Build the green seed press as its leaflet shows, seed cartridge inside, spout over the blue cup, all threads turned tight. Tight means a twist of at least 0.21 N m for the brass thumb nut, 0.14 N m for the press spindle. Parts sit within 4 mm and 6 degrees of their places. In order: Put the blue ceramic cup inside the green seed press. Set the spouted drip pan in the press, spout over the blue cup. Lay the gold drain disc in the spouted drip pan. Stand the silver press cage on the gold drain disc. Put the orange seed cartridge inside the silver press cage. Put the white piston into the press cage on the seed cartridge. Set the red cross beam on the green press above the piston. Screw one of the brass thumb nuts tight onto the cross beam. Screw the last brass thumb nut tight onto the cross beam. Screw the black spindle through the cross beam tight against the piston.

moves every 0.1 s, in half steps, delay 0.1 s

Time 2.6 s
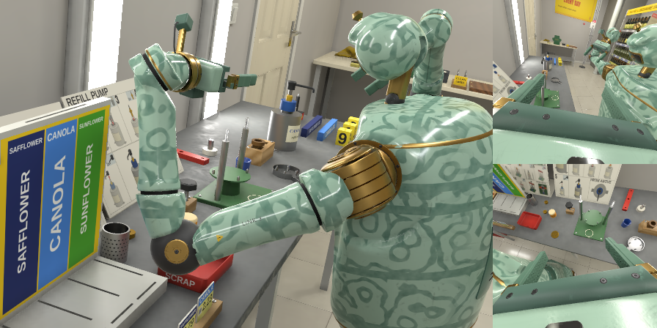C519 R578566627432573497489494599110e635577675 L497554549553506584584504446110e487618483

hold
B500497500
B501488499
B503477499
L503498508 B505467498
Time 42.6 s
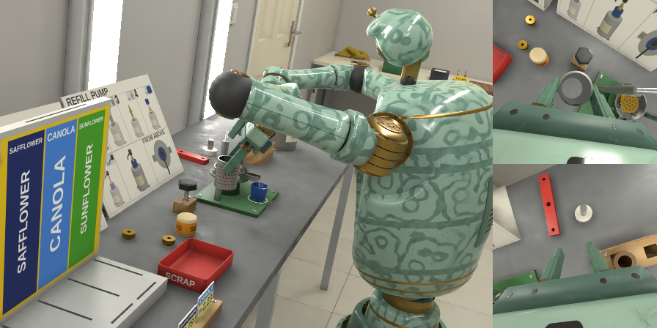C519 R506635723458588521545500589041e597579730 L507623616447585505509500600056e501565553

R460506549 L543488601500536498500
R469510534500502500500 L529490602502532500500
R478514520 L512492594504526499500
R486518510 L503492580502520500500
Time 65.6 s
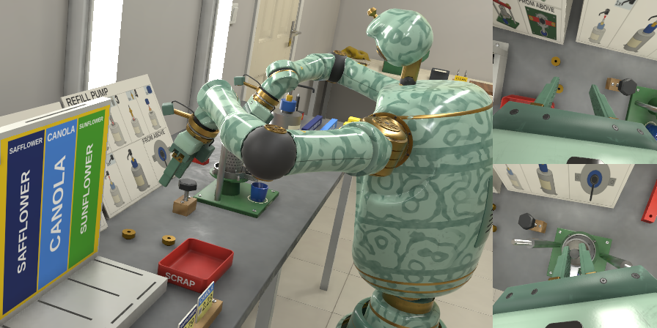C519 R506622652453588495491501600022e576570712 L472624577461591515535500594058e519578501

hold
hold
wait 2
R511480502 L492510494499490496500
R519462504 L483520488498478492497
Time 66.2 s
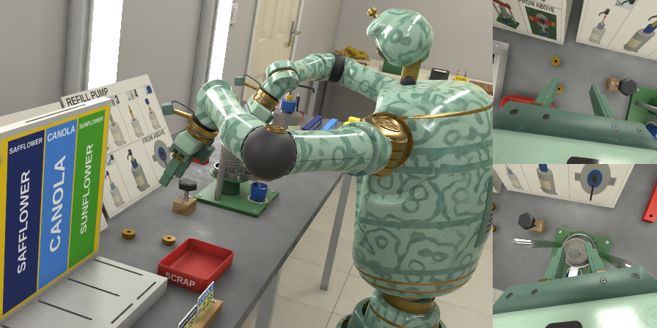C519 R507620652453588495491501600038e576569712 L472625577461591513532500595058e519578501

R520458506 L478526485497468488500
R513462509500502500500 L476530485497462486500
R493466524500506500500 L473530484496454484500
R475474541500508502503 L475528483498450482497
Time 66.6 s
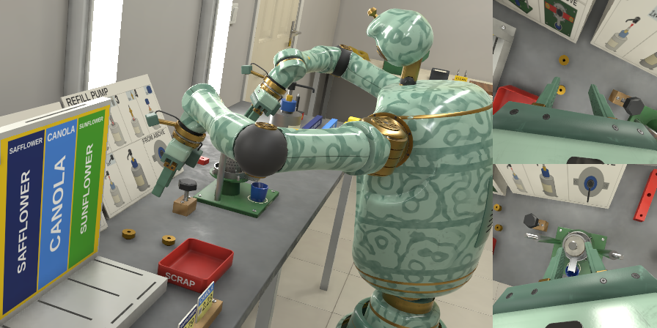C519 R509612655453588496493501600038e579565714 L466631574469595502504499600055e514579507

R454486558501510504500 L475526483500450482500
R441498572499514506505 L476524485502450481500
R435512579499520506500 L476524485504448483500
R437524581499522506509 L476524487506450484500
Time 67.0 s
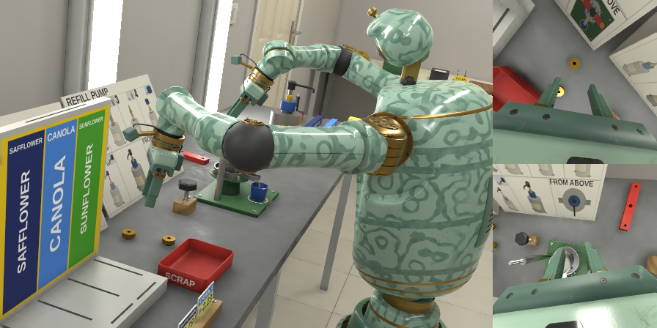C519 R497611669450586501504501600038e580566716 L461637570484599495467500594052e510580513

R443538581502524508500 L474526488506452484500
R452548583502524510505 L474528488509452486497
R464558583502524510500 L479530491509458487500
R476566582502526508500 L486534493508466492500
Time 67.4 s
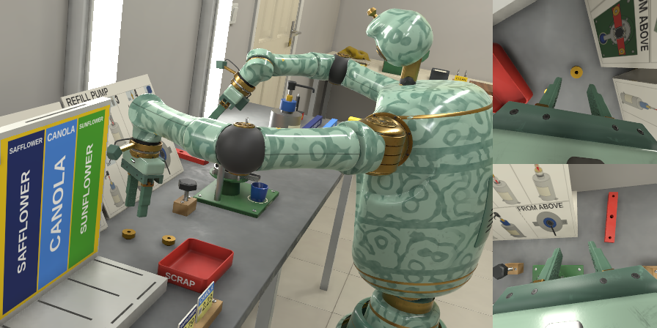C519 R487622688446584511521501598050e580574717 L455644568498600498436500577049e508584517

R485568582502524508500 L493532498505480495500
R489568585504524507500 L498528499501492498500
R484564586504522507500 L500518500
R476556580504518507500 L502508500500500502500
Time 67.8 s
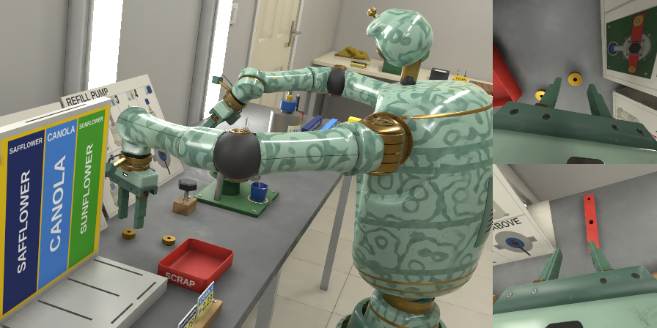C519 R484636706445581522538500593050e581583719 L454650568501600500429500571049e507587518

R468550565503514505500
R466544545501510504500
R470536528
R479526513500502502500
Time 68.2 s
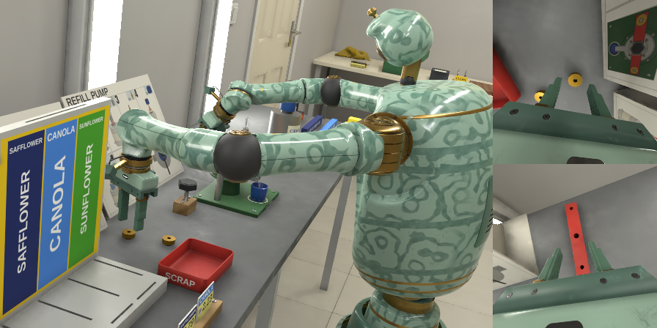C519 R477646717446580527545500589050e577591715 L454650568500600500429500571049e507587518

R489514505
R496506501
R498502500
hold
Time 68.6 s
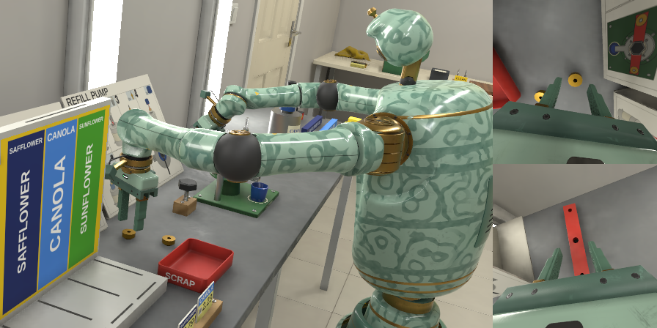C519 R475648718445579527545500589050e576592713 L454650568500600500429500571049e507587518

hold
R501500498
hold
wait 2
R491512506
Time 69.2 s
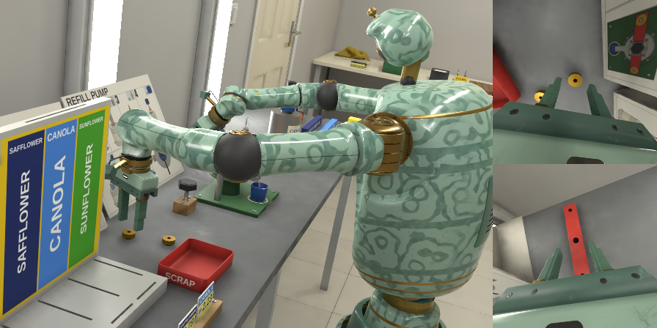C519 R475649718445579527545500589050e576592713 L454650568500600500429500571049e507587518

R482528512
R477536514 L500500500
R476534512
R481526509
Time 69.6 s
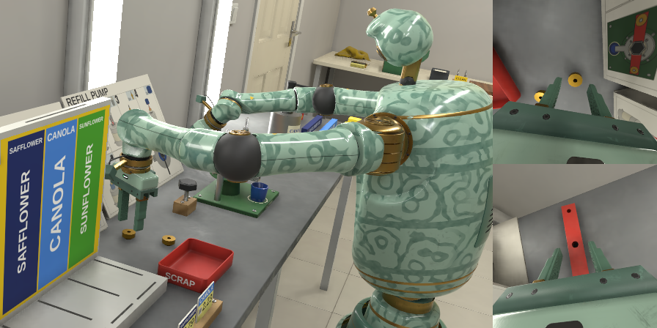C519 R471655721446579527545500589050e572597707 L454650568500600500429500571049e507587518

R487518507
R493508504
R498502500
hold
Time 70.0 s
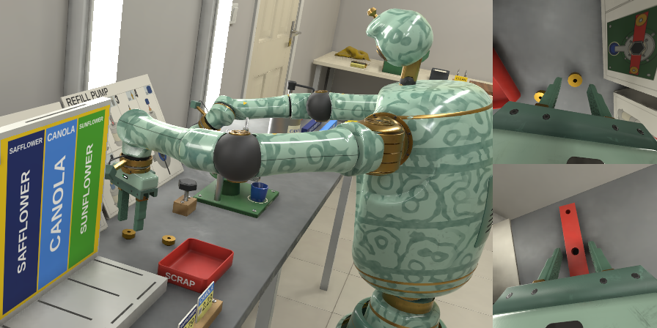C519 R469658722445579527545500589050e569599703 L454650568500600500429500571049e507587518

R502498501500500502472
hold
hold
hold
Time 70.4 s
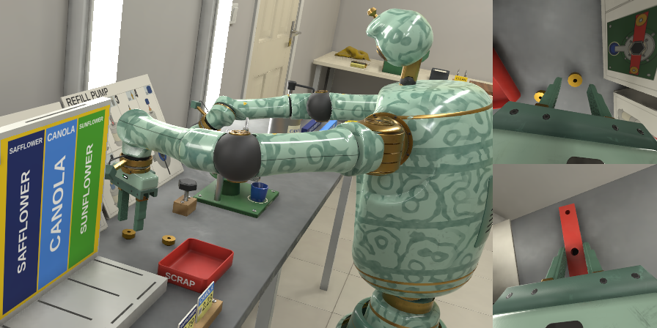C519 R469658722445579528545500589032e570599704 L454650568500600500429500571049e507587518

hold
R500498500500500500500
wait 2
R502478500 L500516498
R503456497500498500500 L500532498500498500500
R507436486500490502500 L501530498
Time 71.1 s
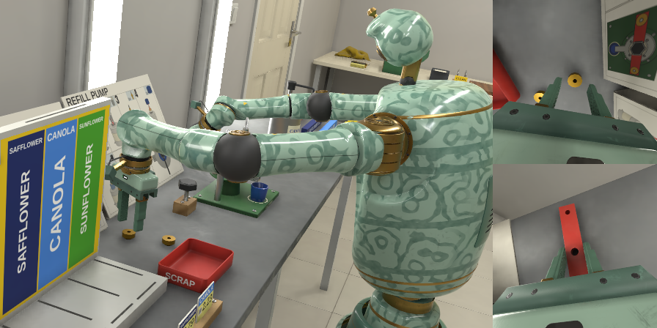C519 R469656722445579527545500589032e570597705 L454653568500600500429500571049e507589518

R517426469500480502500 L501520498
R530420452500470502500 L502510500
R538420435500460500500 L502504500500500500470
R544424426500450500500
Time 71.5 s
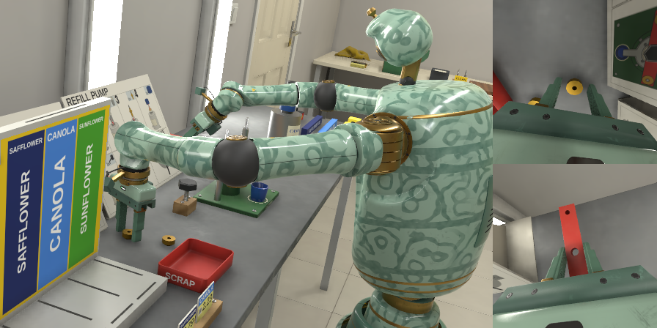C519 R473642714441579518529500596032e578589716 L454657568500600500429500570049e507590519

R547424421500444502500
R548426419500442502500 L502498500
R550426416500438500500
R552430416500436500500
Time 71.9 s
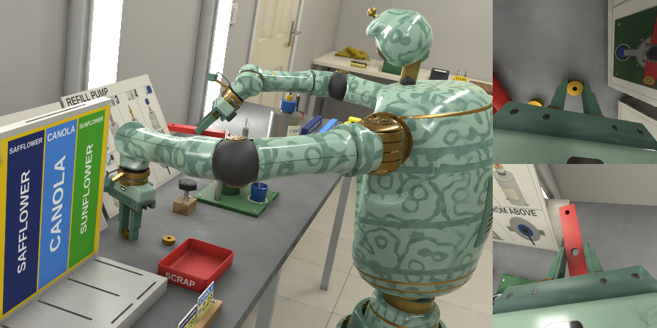C519 R483628697439579493489500599032e586583723 L454657568500600500429500570027e507590519

R554426415499434502500 L502498500500500500490
R553430420498436500500
R554428417500436502500
R558430414500436502500
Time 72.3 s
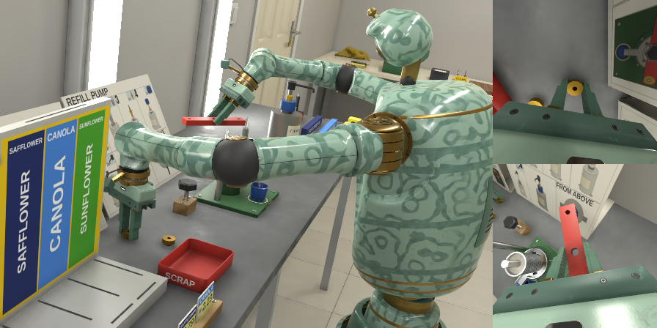C519 R494615680450579466444500583032e588578724 L454657568501600500429500570027e507590519

R558432416498440500500 L501498498
R557438419498446500500
R557446421499452502500
R552464426499462502500
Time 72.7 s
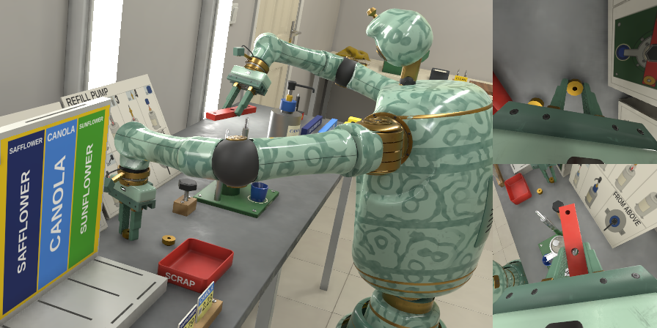C519 R505602662468579448415500552032e586573722 L454657568501600500429500570027e507590519

R542482436498472500500
R532496453500482500500
R522502470500490500500
R512500483498494500500
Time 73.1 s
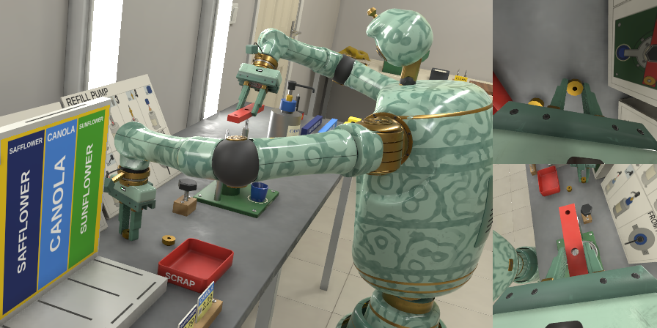C519 R513600650478579443407500536032e584572720 L454657568501600500429500570027e507590519

R506498490498496500500
hold
hold
hold
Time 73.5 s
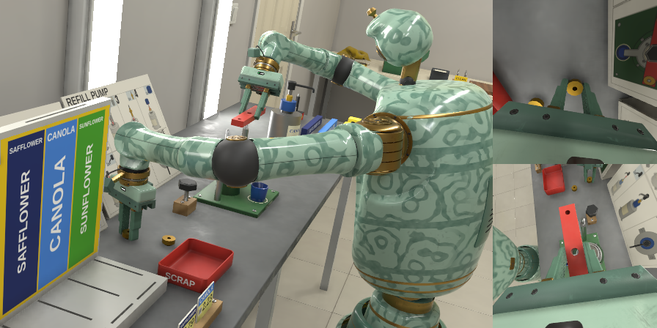C519 R514601649479579442406500534032e583573720 L454657568501600500429500570027e507590519

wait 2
R491498504
R478500509498500500500
R474504510
R478506509
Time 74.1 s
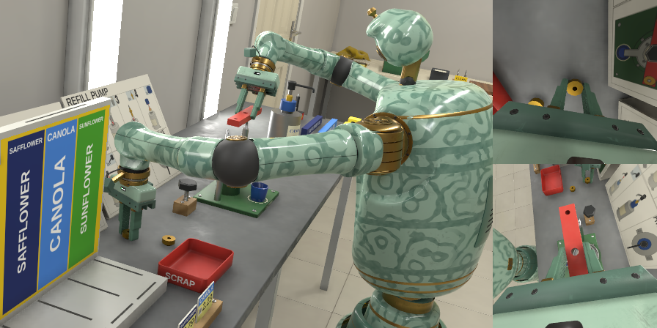C519 R510602650479579442406500534032e582574719 L454657568501600500429500570027e507590519

R485508508
R493508504
hold
R502498500
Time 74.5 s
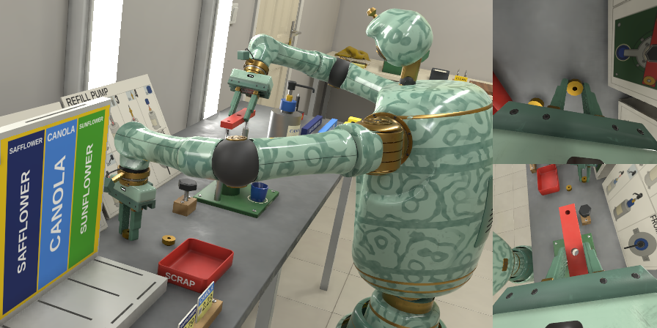C519 R507605651479579442406500534032e581575718 L454657568501600500429500570027e507590519

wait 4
R504494501
hold
hold
hold
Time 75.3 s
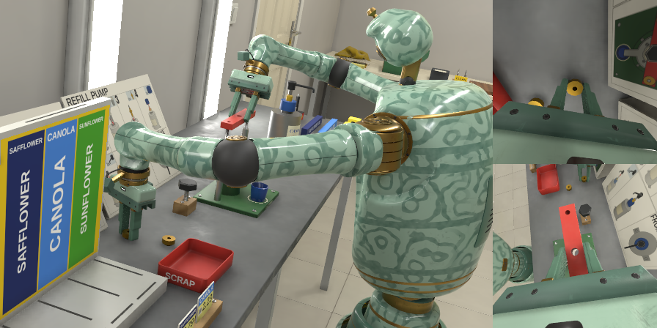C519 R508605651479579442406500534032e581575718 L454657568501600500429500570027e507590519

R502496500
R502500500
R502504500
R504506499
R502506500
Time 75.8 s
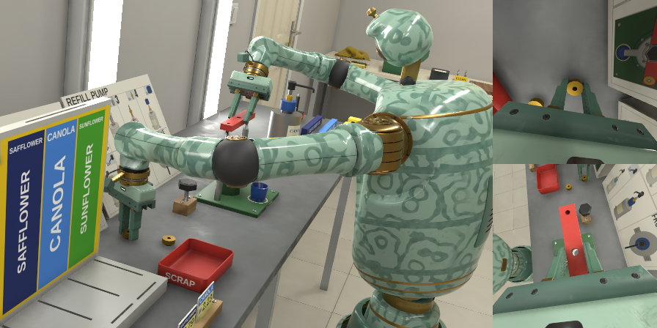C519 R508607651479579442406500534032e581576718 L454657568501600500429500570027e507590519

R502506500
R502504500
R502504500
R502504501
